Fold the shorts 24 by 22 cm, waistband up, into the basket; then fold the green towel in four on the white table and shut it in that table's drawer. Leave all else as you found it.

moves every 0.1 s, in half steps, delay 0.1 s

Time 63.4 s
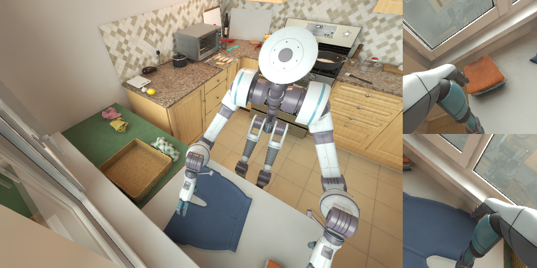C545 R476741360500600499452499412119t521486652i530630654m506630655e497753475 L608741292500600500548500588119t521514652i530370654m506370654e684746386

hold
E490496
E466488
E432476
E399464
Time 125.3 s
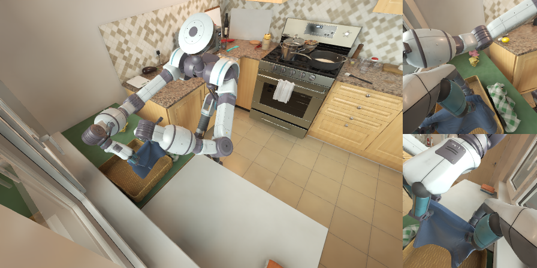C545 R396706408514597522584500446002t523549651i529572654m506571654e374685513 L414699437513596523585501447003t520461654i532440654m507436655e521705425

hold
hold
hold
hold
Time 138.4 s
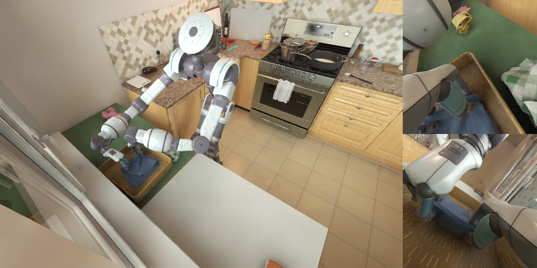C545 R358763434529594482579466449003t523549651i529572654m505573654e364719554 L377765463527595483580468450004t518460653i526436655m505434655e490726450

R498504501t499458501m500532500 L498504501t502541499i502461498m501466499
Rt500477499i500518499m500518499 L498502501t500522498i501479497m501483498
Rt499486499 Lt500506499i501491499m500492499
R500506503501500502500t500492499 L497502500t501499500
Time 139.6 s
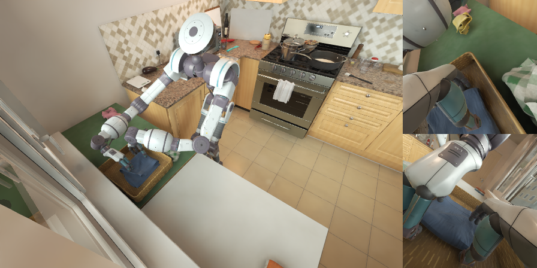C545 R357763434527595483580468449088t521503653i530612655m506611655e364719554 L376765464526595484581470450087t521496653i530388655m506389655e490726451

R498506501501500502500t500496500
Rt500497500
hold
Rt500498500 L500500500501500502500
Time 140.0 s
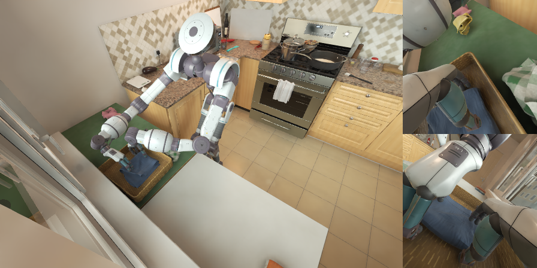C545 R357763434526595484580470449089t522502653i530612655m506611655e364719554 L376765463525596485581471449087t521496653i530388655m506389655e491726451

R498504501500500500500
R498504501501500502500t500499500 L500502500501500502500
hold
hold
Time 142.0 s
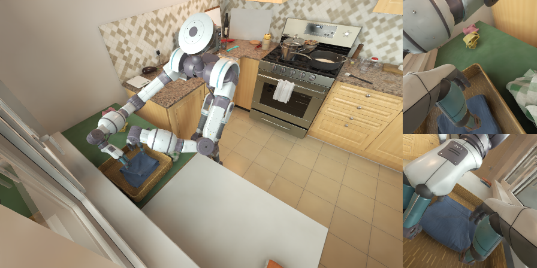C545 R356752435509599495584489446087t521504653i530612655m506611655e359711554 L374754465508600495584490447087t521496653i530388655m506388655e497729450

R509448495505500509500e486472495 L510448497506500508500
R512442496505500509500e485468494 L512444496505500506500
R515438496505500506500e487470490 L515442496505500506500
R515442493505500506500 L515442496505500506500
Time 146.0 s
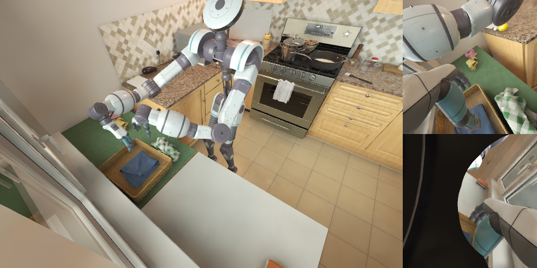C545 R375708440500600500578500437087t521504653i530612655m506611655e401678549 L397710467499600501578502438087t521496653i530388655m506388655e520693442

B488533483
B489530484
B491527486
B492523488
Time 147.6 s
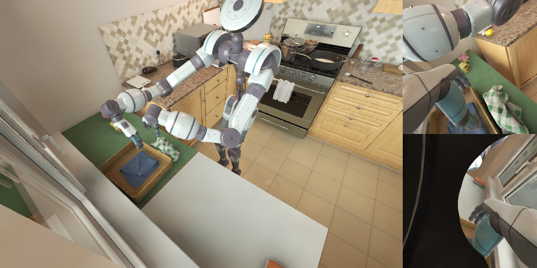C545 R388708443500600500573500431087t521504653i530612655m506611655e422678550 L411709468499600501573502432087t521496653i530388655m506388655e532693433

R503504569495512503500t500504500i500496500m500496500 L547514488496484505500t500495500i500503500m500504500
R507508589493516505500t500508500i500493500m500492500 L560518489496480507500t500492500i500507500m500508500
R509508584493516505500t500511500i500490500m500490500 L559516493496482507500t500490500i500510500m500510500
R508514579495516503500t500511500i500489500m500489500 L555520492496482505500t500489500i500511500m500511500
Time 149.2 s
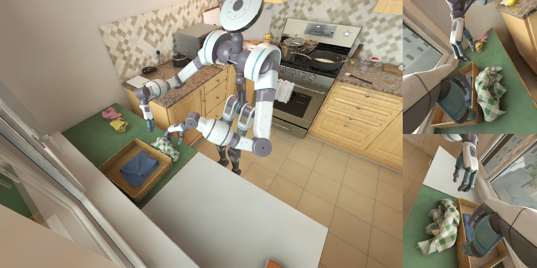C545 R396726496485598486538493408049t521523653i530592655m506593654e439705625 L445731464484598486595512473049t521477653i530407655m506407654e584717436

R519564551492518503500 L529554504494488510500
R519568551493518502500 L527556505495488512500
R522570548493518502500e572522560 L526558507495486512500
R523574547492518503500e579526553 L523560510494486510500
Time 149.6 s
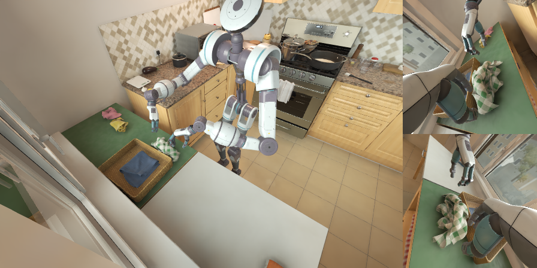C545 R400740509481596482524487404050t521523653i530593655m506593654e452709641 L452743464476595480596520483049t521477653i530407655m506407654e597723444

R521572542492516503500e577524546 L521558510495488509500
R515546526496510502500e547512528 L512538505498492506500
R506516508499504502500 L503514500497496503500
L498500499
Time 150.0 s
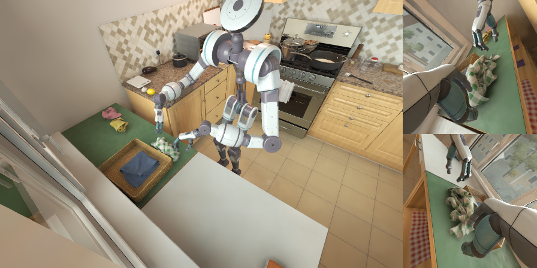C545 R404754517477595479513482403050t521523653i530593655m506593654e466713650 L456754466472593476596526490049t521477653i530407655m506407654e607728455

hold
hold
hold
hold
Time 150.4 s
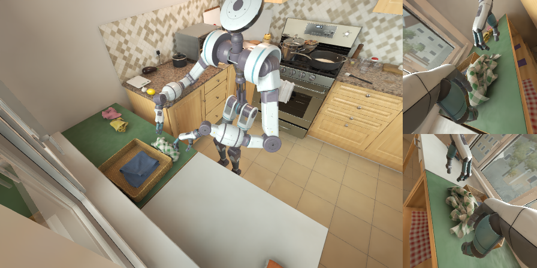C545 R404754517477595479513482403050t521523653i530593655m506593654e466713650 L456754466472593475596526491049t521477653i530407655m506407654e607729456

R500498500
hold
hold
hold
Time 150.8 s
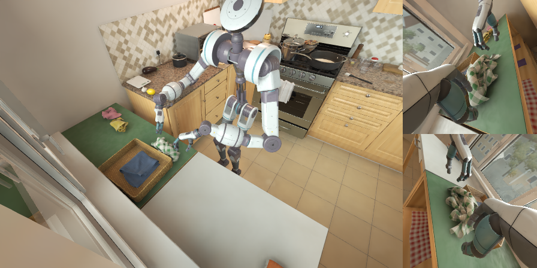C545 R404754517477595479513482403050t521523653i530593655m506593654e466713650 L456754466472593475596526491049t521477653i530407655m506407654e607729456

hold
Rt500496501i499506501m500495498
Rt500485502i497517502m501477485
Rt500473501i494529500m502467465
Rt500470498i493528497m502469447
Rt500478497i495517497m502483460
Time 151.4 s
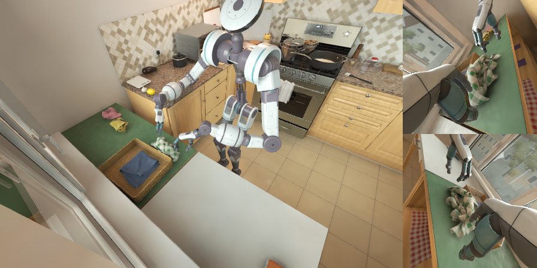C545 R404754517477595479513482403067t521503655i525616656m506564629e466713650 L456754466472593475596526491049t521477653i530407655m506407654e607729456

Rt500488497i497509497m501495475
Rm500499490
hold
Rm500500498
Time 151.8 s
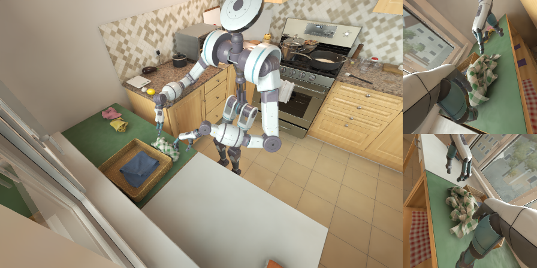C545 R404754517477595479513482403083t521487652i521625654m508554594e466713650 L456754466472593475596526491049t521477653i530407655m506407654e607729456

Re490492505
Re470470519
Re455450527
Re451442526 L497498500
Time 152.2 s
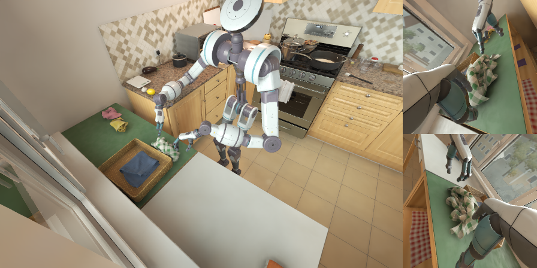C545 R404754517477595480513482402083t521486652i521625654m508554593e464711652 L456754466472593475596526491049t521477653i530407655m506407654e607729456

R498500499e452442525
R500502500e453444520
Re456446517
Re457446513
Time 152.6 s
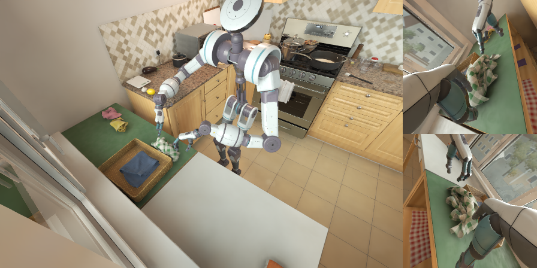C545 R404754517477595480513483402083t521486652i521624654m508554593e453699657 L456754466472593475596526491049t521477653i530407655m506407654e606729456

Re460446510
Re462448507
Re464450505
Re466454502
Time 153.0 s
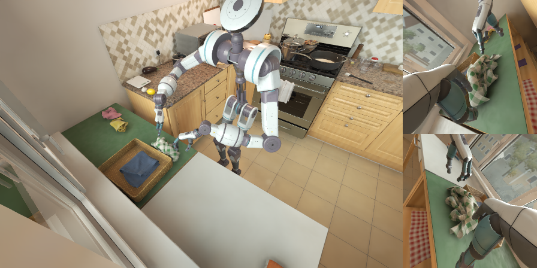C545 R404754517476595480513482402083t521486652i521624654m508554593e445687659 L456753466472593475596526491049t521477653i530407655m506407654e606729456

Re467454501
Re469456499 L500498500
R500500500e473460498
Re474462496
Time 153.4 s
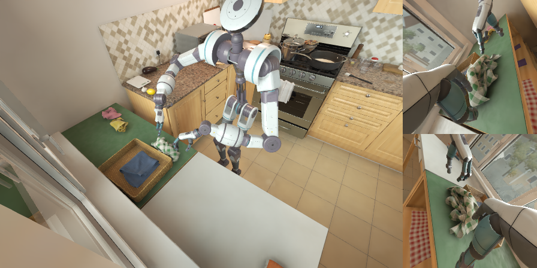C545 R404754517477595480513482402083t521486652i521624654m508554593e438678659 L456754466472593475596526491049t521477653i530407655m506407654e606729456

Re476462495
Re478468494
Re478468494
Re480470493
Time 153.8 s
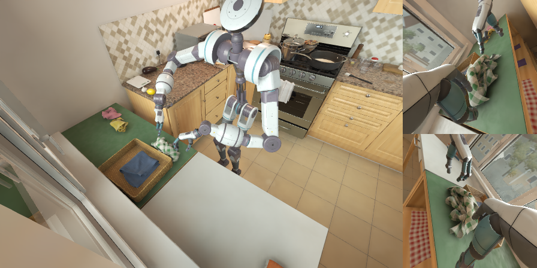C545 R404754517477595479513482403083t521486652i521624654m508554593e433670658 L456754466472593475596526491049t521477653i530407655m506407654e607729456

Re481470494
Re482472493
Re482474493
Re484474491
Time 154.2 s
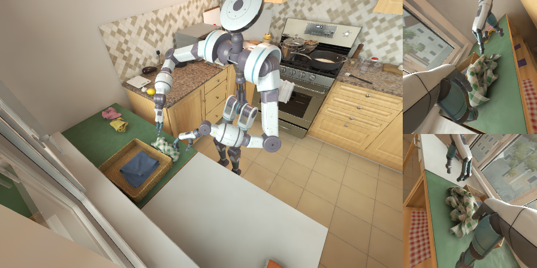C545 R404754517477595479513482403083t521486652i521624654m508554593e428664657 L456754466472593475596526491049t521477653i530407655m506407654e606729456

Re485476492
Re485476492
Re487478491
Re487478491
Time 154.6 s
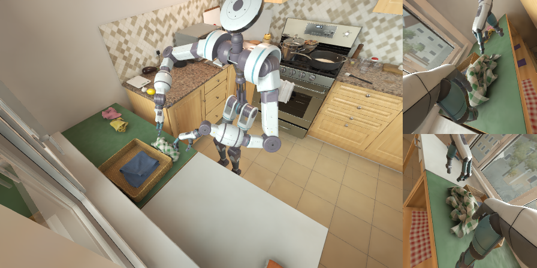C545 R404754517477595479513482402083t521486652i521624654m508554593e425659655 L456754466472593475596526491049t521477653i530407655m506407654e606729456

Rt500506501i500499500e488478492
R511496499497508497500t500509501i500495500 L512500489504496498500
R521478492490520494500t500512501i500493500e514510517 L521486470506492500500
R530476489488526489500t500511501i500494499e521520521 L529482464506490500500
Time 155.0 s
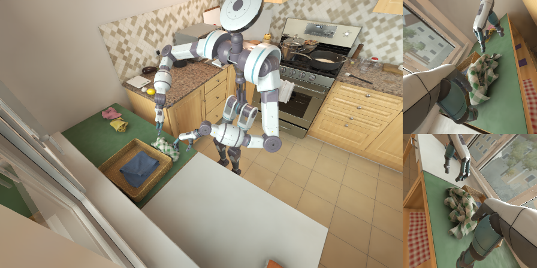C545 R405753516477595478509480402072t521493653i522617656m508554593e424656655 L457753464473593476596526493049t521477653i530407655m506407654e607729455

R530474487487528491500t500511500i500495498e526530522 L530482463505490497500
R529476488485528492500t500511500i500494499 L527480463505490497500
R530484489485530490500t500512500i500493500 L529488461505488497500
R527482487485530490500t500511500i500491500 L526484461505488497500
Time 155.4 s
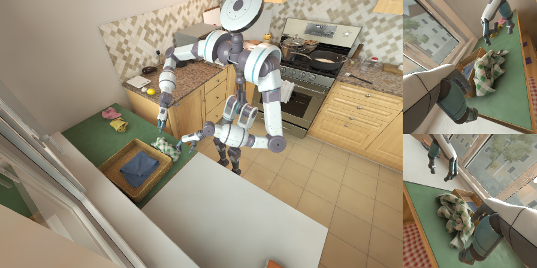C545 R412748514479594474487471405055t521507653i522610655m508554593e429661659 L464750457476595478597525501049t521477653i530407655m506407654e612726453

R529484485485530492500t500511500i500489500 L526484464507488498500
R530486487485530492500t500510500i500489500 L526488464507488498500
R532488485485528490500t500509500i500489500 L524490463505488497500
R530490487487528491500t500509500i500489500 L522486463504490498500
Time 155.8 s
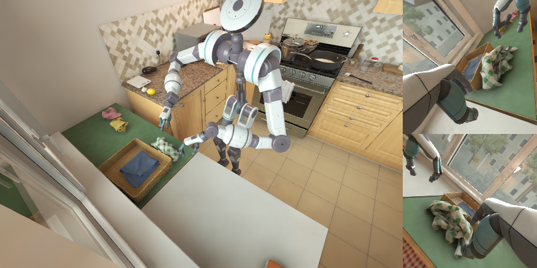C545 R418744511480593468464463414036t521520653i522597655m508554593e436672662 L470747449479596481597523511049t521477653i530407655m506407654e617724451

R529492485487530491500t500509500i500493500 L522488466505490497500
R532494485485530492500t500507500i500495500e543566493 L522492466505488497500
R533496484485530492500t500502500i501496500e547570488 L522494466507488498500
R533498484487528491500t500499500i500498500e553574485 L520494467507488498500
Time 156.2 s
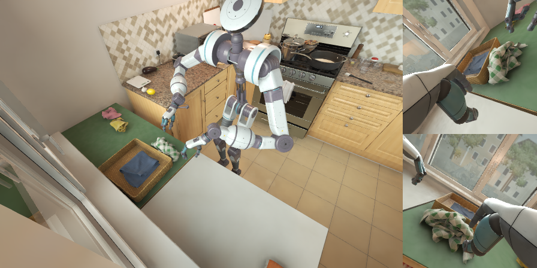C545 R425742507479590462444457429022t521529653i522589655m508554593e445685662 L474744441482597484596521520049t521477653i530407655m506407654e620722449

R533500484487528491500t501504499i501493499m500500499e558578482 L518496468505490497500
R530502484486528488500t500501500i500498500m500500501e558572479 L516498469504490498500
R527502484486526485500t500503500i500496500m500500499e554564478 L516500469504492498500
R529504482486522485500t500506499i500494499m500500497 L516500469503494497500
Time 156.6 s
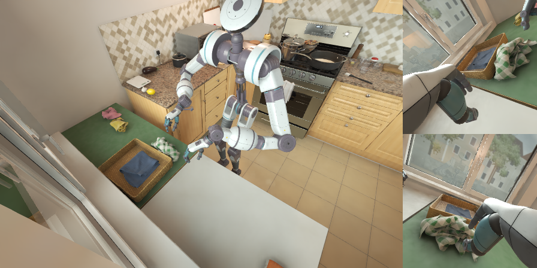C545 R430741504479588458429456444018t522531653i523584654m508554592e457700658 L478744435485598487594519527049t521477653i530407655m506407654e623720448

R530508481486522485500t500499500i500501500m500501500 L515502471503496497500
R527508478485522484500t500498500m500500501 L513498469501496498500
R527510478485522484500 L513498469501494498500
R527516478488522484500m500500501 L513500469503494497500
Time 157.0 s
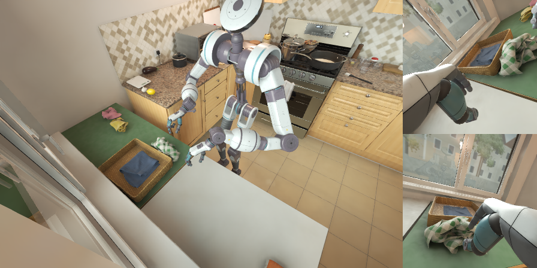C545 R437743499482585451415462464018t521531653i523584655m508554592e469713653 L482743428487598488593517532049t521477653i530407655m506407654e625718445

R527516476486522483500e560552462 L514502472503494497500
R525516474485522484500e561548460 L512500471503496497500
R525520474485522484500e565548459 L512500474504496498500
R524522473486522485500e568546456 L511498472504494498500
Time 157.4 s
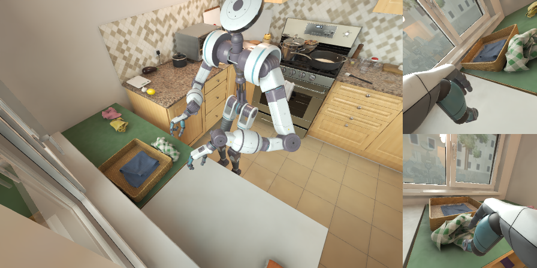C545 R443746494485582444406470482019t521530653i523585655m508555593e482724645 L485744422489599490592514535049t521477653i530407655m506407654e627716443

R524524473488522484500e569542454 L512500474503494497500
R499500502500500500500 L499500502500500500500
hold
hold
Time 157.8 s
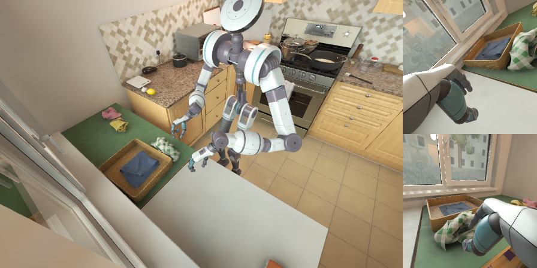C545 R444748492485580443404474489019t521530653i523585655m508555593e488729641 L486744420490599491592513537049t521477653i530407655m506407654e628714442

hold
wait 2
B500502500
B499508500
B497515500
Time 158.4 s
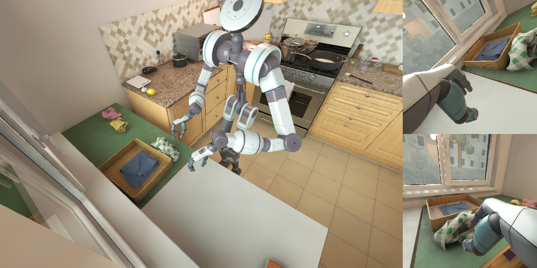C545 R444748492485580443404474489019t521530653i523585655m508555593e489729641 L486744420490599491592513537049t521477653i530407655m506407654e628715442

B496522500
B496527500
B496531500
B495534500
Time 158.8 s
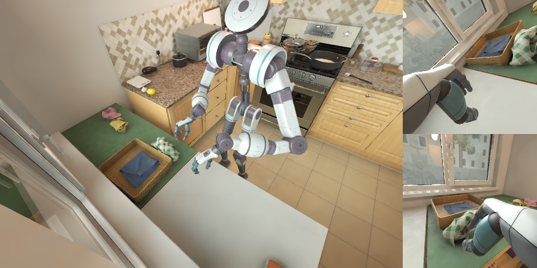C545 R452748486485580442404474489019t521530653i523585655m508555593e495729636 L494744414490599491592513537049t521477653i530407655m506407654e634715437

B495534500
B495533500
B495530500
B496525500
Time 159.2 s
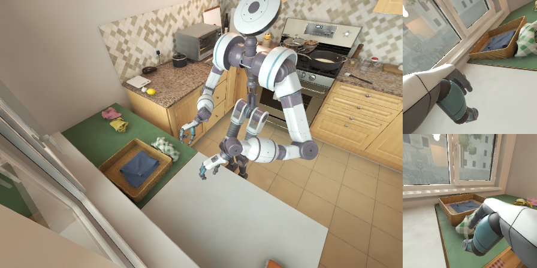C545 R464748476485580443404474489019t521530653i523585655m508555593e506729626 L505744404490599491592513537049t521477653i530407655m506407654e646715427

B497519500
B498513500
B499506500
hold
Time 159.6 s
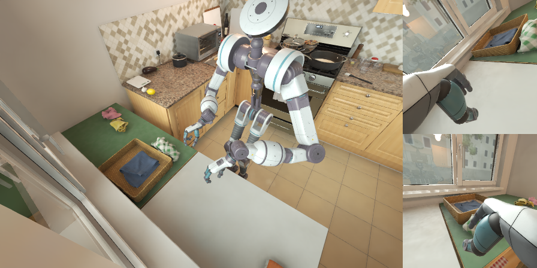C545 R469748471484580443404473489019t521530653i523585655m508555593e514729621 L511744399489599491592513537049t521477653i530407655m506407654e653715422

hold
hold
hold
hold
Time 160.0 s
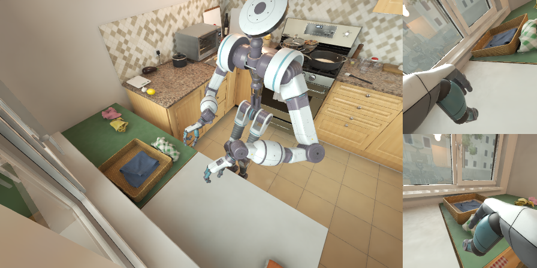C545 R469748472485580443404474489019t521530653i523585655m508555593e514729621 L511744400490599491592513537049t521477653i530407655m506407654e653715422

hold
hold
hold
R489512504495506496500
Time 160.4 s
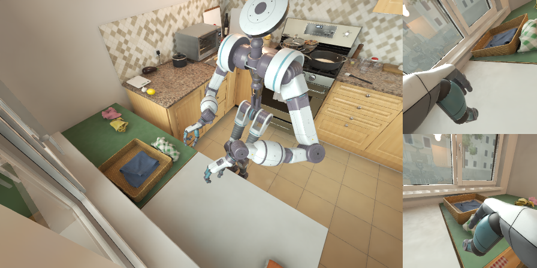C545 R469748471485580443404474489019t521530653i523585655m508555593e514729621 L511744399490599491592513537049t521477653i530407655m506407654e653715422

R479522508492512491500
R475526513491514489500
R474524512491514489500
R475526510489516488500
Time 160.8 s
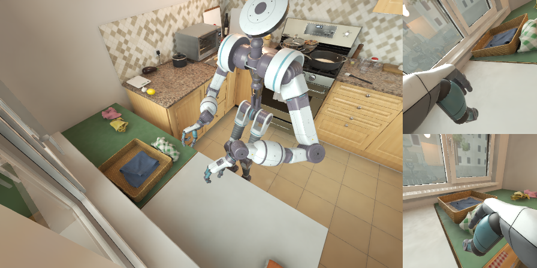C545 R465752473485578439402479497019t521530653i523585655m508555593e517729621 L511744399490599491592513537049t521477653i530407655m506407654e653715422

R475526510489516488500e520506496
R474528512491514489500
R472526510492514491500
R475526510491516489500
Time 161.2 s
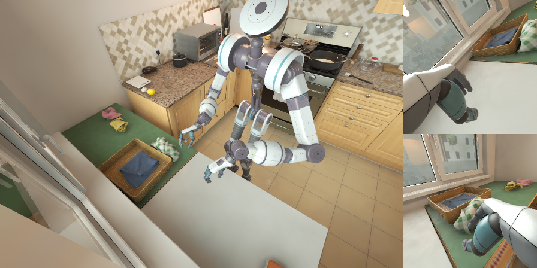C545 R459757475485575435401488509019t521530653i523585655m508555593e521731620 L511744399490599491592513537049t521477653i530407655m506407654e653715422

R475526510491516489500
R475526510491514489500
R477524512491514489500
R486514507e507504495
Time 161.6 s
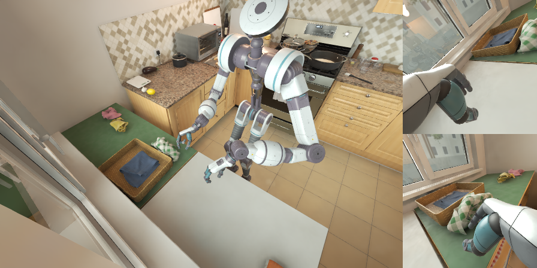C545 R454763477484571432402498520019t521530653i523585655m508555593e525732619 L511744399490599491592513537049t521477653i530407655m506407654e653715422

Re498502499
R500500500
hold
R498502499
R498510496
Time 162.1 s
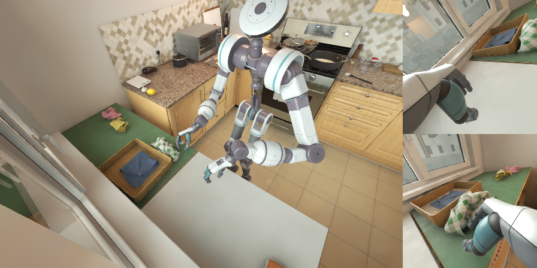C545 R453764478484571431403500523019t521530653i523585655m508555593e526733618 L511744399490599491592513537049t521477653i530407655m506407654e653715422

R498518490
R496518486
R495516485
R495508485
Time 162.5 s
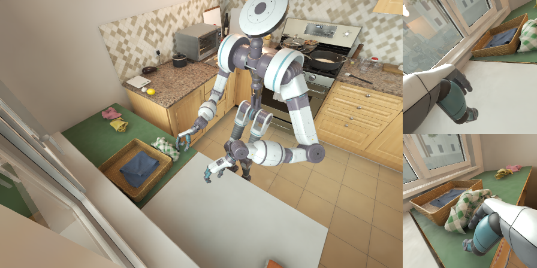C545 R452767476484571431403500523019t521530653i523585655m508555593e527734616 L511744399490599491592513537049t521477653i530407655m506407654e653715422

R493504483e490504484
R493502483e489504482
R495502482e493504481
R496502480e494506479
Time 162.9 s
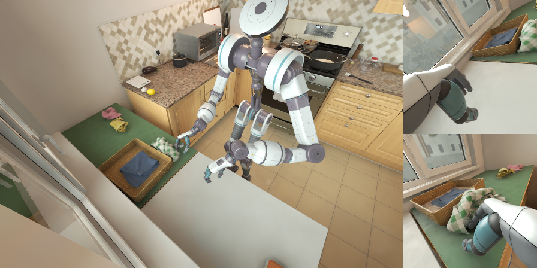C545 R451768472483571431403500523019t521530653i523585655m508555593e526735612 L511744399490599491592513537049t521477653i530407655m506407654e653715422

R494500479e494506479
Re496504486
R498498496
hold
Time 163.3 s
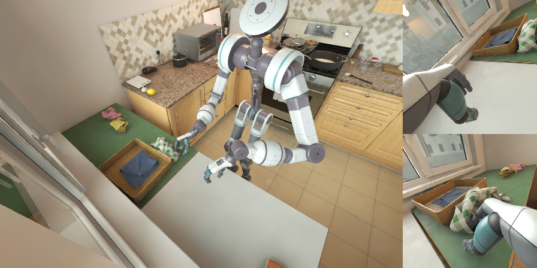C545 R450769469484571431403500523019t521530653i523585655m508555593e525736609 L511744399490599491592513537049t521477653i530407655m506407654e653715422

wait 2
R497500500t500502500i500498500
R494500500t500504500i500495500
R493500499
R494500498t500504500i501495500
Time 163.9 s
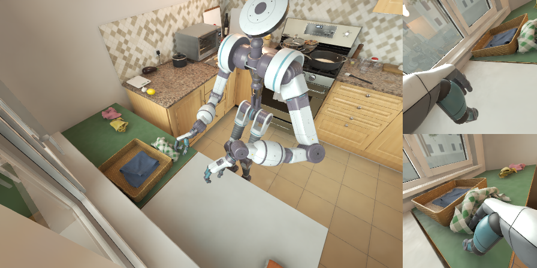C545 R449768469484571431403500523017t522532653i523584655m508555593e524736609 L511744399490599491592513537049t521477653i530407655m506407654e653715422

R496500499t500503500i501495500
Rt500503500i501495500
Rt500503500i500495500
Rt500503500i500495500
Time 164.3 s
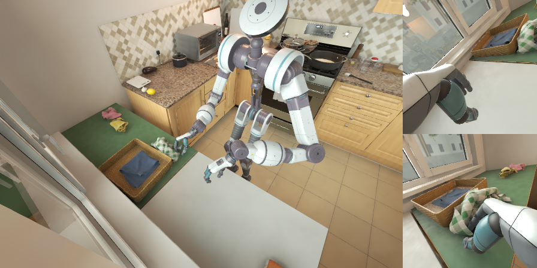C545 R448769468484571431403500523010t522536653i524577655m508555593e524736608 L511744399490599491592513537049t521477653i530407655m506407654e653715422

R498500499t499503500i500495500
Rt500503500i501495500
R500500500t500504500i501495500
Rt500504500i501495500
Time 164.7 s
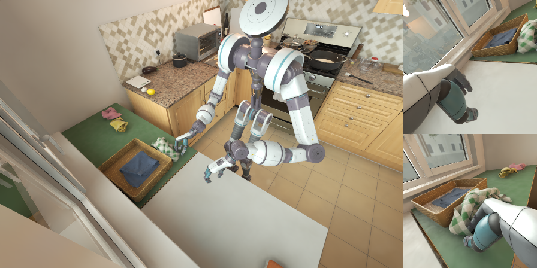C545 R448769468484571431403500523003t521539653i524572655m508555593e524736608 L511744399490599491592513537049t521477653i530407655m506407654e653715422

Rt500504500i501495500
Rt500504500i501495499
Rt500504500i501495499
Rt500504500i500496499
